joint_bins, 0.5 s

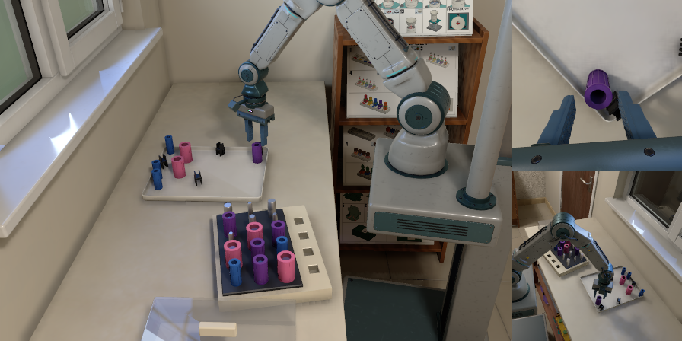R joints 13 35 0 109 1 36 -79, 531 -108 84, 0 1 -100, 90 -43 0, 46. Torso joints 506. Base. Camera 152 1232 841, 24 -81 -53, -97 -25 -5

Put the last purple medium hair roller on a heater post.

129 138 129 129 128 117 128 106 128 128 128 128
